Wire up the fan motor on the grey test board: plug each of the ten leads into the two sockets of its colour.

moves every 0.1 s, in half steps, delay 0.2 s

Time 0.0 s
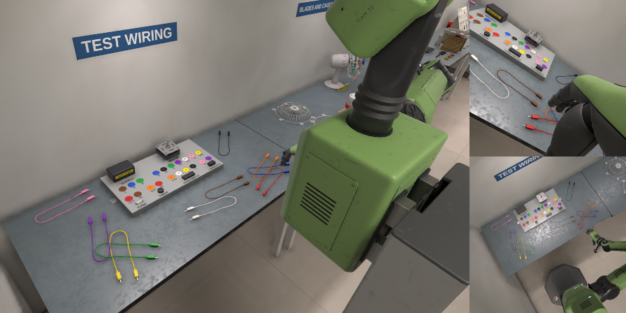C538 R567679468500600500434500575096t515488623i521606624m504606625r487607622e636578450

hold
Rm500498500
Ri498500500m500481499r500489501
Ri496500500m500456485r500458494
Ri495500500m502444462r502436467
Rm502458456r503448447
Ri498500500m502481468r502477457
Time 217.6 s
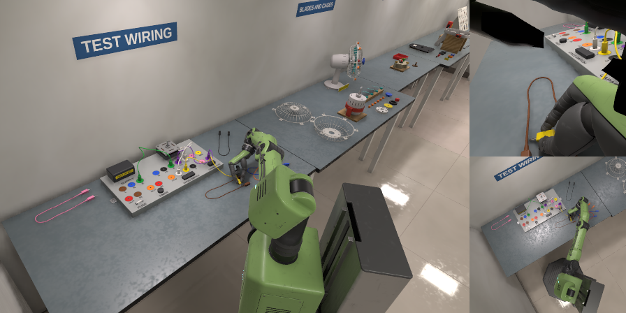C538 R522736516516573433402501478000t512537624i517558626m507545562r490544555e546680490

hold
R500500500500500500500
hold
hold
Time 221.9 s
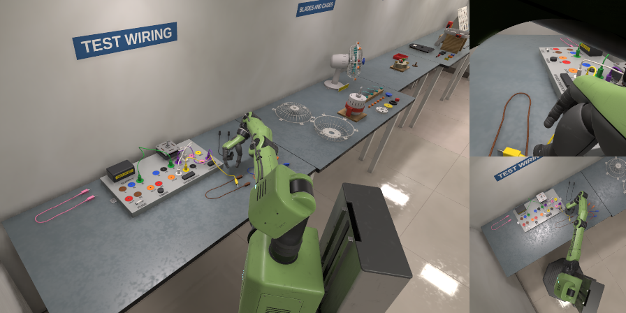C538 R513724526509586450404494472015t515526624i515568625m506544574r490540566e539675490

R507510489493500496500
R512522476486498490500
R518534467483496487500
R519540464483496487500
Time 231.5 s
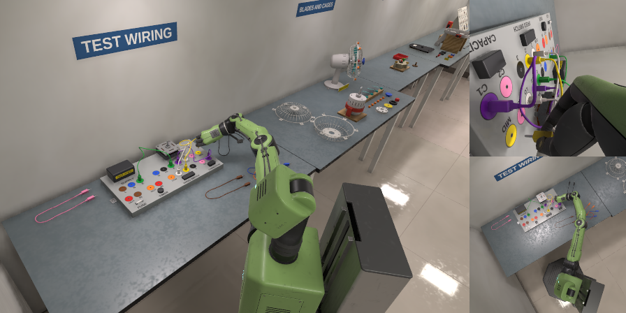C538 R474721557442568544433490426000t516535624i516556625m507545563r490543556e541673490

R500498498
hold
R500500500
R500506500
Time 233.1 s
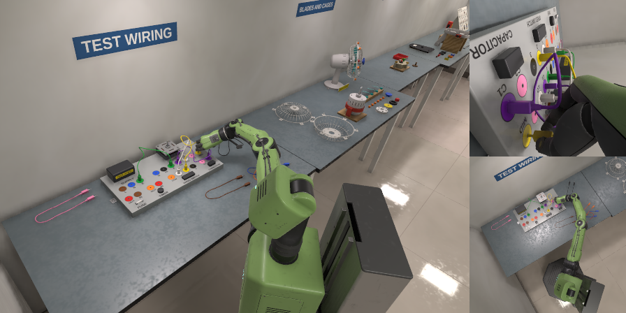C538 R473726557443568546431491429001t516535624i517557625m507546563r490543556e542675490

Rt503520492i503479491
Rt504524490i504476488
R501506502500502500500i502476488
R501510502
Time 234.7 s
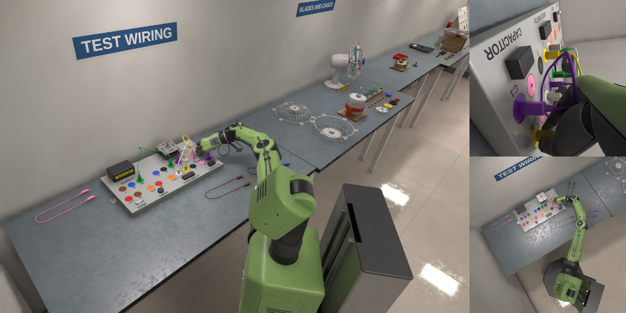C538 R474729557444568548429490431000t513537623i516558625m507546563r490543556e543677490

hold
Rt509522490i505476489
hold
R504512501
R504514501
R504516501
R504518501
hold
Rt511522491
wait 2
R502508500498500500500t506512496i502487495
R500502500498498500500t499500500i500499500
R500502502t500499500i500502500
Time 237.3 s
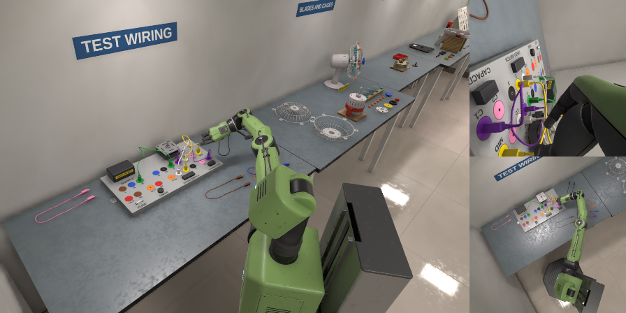C538 R481712551434570529443481420013t514527624i515567625m506543571r490541566e541672490

R498478508479518501500
R494476523473532502500
R489476534468542504500
R483480545469548509500m500500501
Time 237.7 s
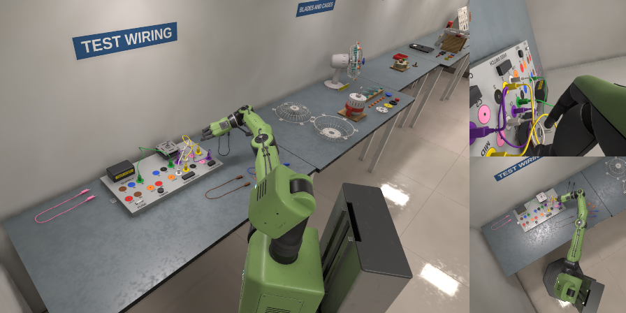C538 R481707552435571527440474425013t515527624i515567625m506543573r490540566e540671490

R481486553470550511500
R481488559474552512500
R482492564478552515500
R486494566482552516500
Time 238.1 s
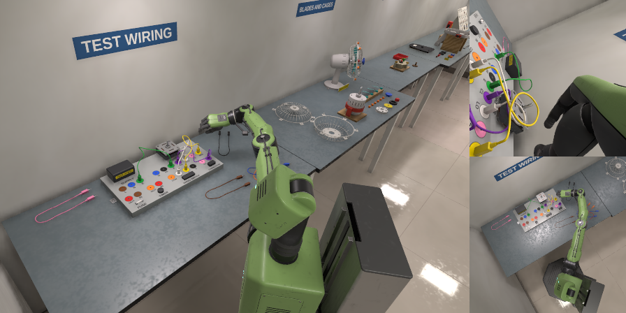C538 R478703561441575531421455458014t515527624i515567625m506543574r490540566e541672490

R489496567483554518500
R494498565485552519500
R500498560487548519500
R504498552490544516500
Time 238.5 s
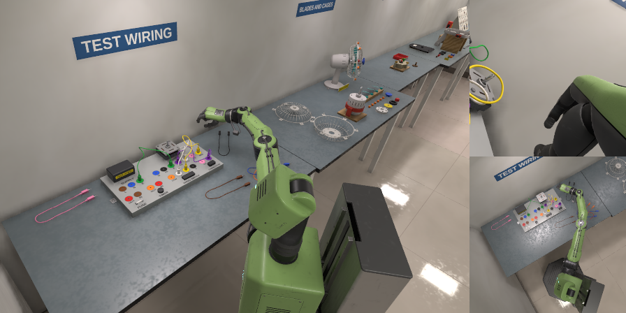C538 R475701576447574542419442499013t515527624i515567625m506543574r490540566e542673490

R505498545492538515500
R509498539494536515500
R510498535494534515500
R513496532494532515500
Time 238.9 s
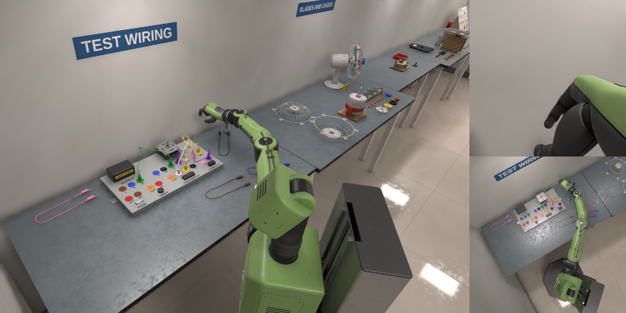C538 R476700588453571552432433530013t515527624i515567625m506543574r490540566e542675490

R516496529494532515500
R516496527494534515500
R518496525494534515500
R519494521494532515500
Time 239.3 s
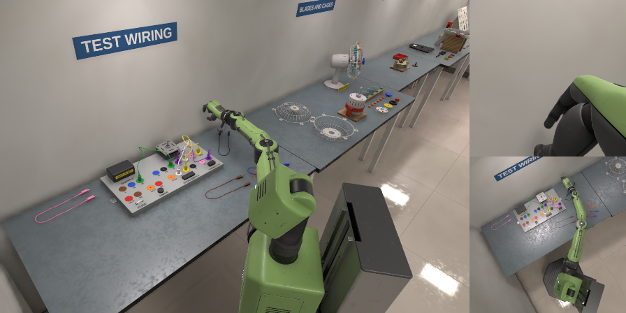C538 R479700595459569559450428549013t515527624i515567625m506543574r490540566e542677490

R522494518494532515500
R525494516494534515500
R526494513496532516500
R521494507497524512500
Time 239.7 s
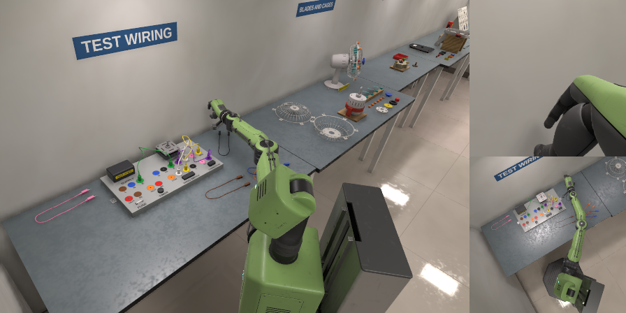C538 R484699600467568565473427562013t515527624i515567625m506543574r490540566e542678490

R516498504498518510500e500482502
R514498501500516508500e500482502
R516498504500514508500e500510500
R516498504500518510500e500532498
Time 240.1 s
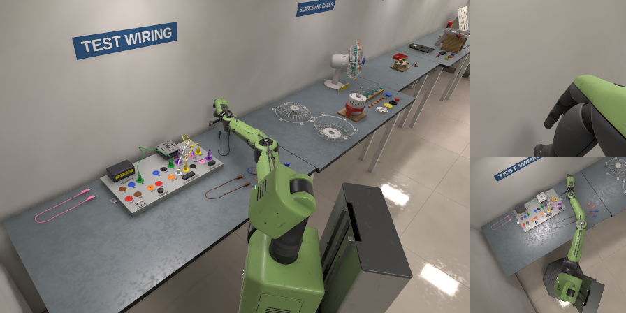C538 R489698603473567570493427568013t515527624i515567625m506543574r490540566e542676490

R522498503497526514500e496532499
R529494501496532517500
R534492496497534520500
R535494492497536522500
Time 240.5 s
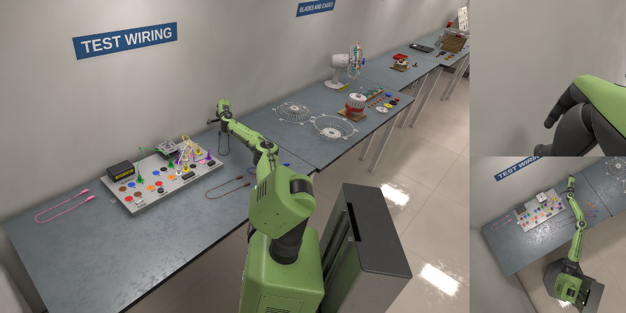C538 R493698604478565573510427568014t515527624i515567625m506543574r490540566e542680490

R537494491494538523500
R543494486494540525500
R547494479495544530500
R548494473494548532500
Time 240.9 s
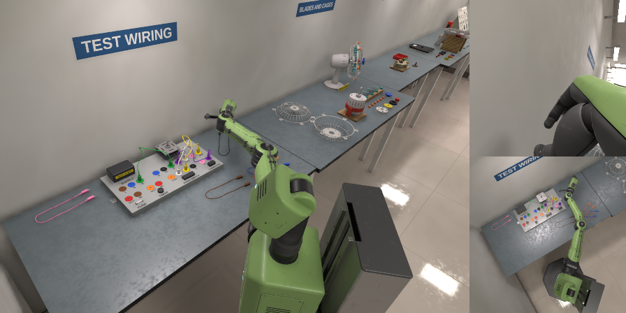C538 R502696603488565575540434564014t515527624i515567625m506543574r490540566e541682490

R549494469494548533500
R546494464496548534500
R545494462496548534500
R543494459498548534500
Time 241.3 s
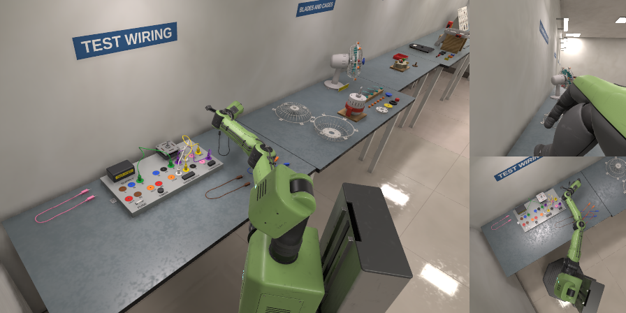C538 R512695597498567574573450546014t515527624i515567625m506543574r490540566e538683490

R540494456497548536500
R538492456497546536500
R537492458499546537500
R535492459502546535500
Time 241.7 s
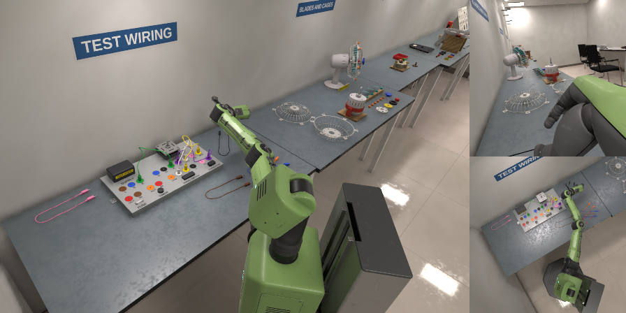C538 R521694589506569572595475517014t515527624i515567625m506543574r490540566e536683490

R532492463503546536500
R531490466505544538500
R532490471505544538500
R531492475507544537500
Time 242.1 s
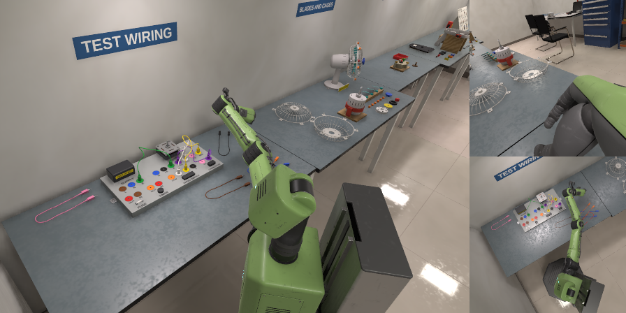C538 R529692580511571570598503482014t515527624i515567625m506543574r490540566e534680490

R530494481510540535500
R528496488509536531500
R525496492508530525500
R516496496506520516500
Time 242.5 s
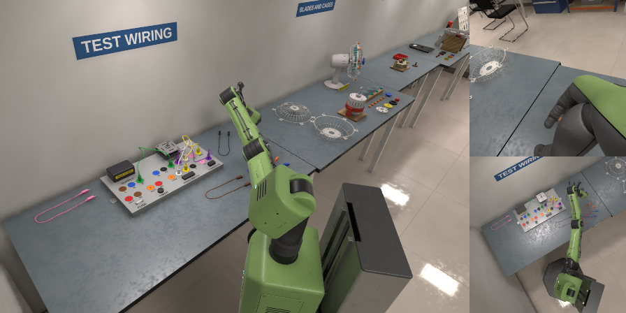C538 R536691575513570570583532453014t515527624i515567625m506543574r490540566e533677490

R507500498504510507500
R500500498501502502500
hold
hold
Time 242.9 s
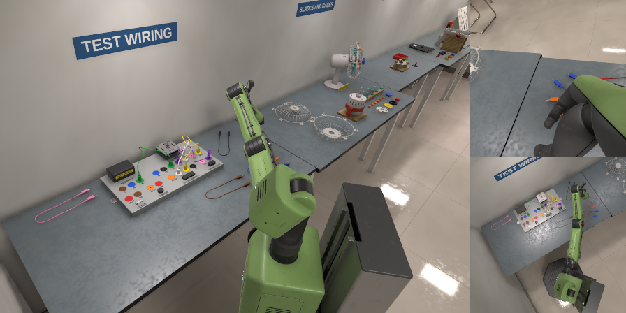C538 R540690574515568571569544443014t515527624i515567625m506543574r490540566e534674490

B500500502
R500500500 B500500509
B500500519
B500500530
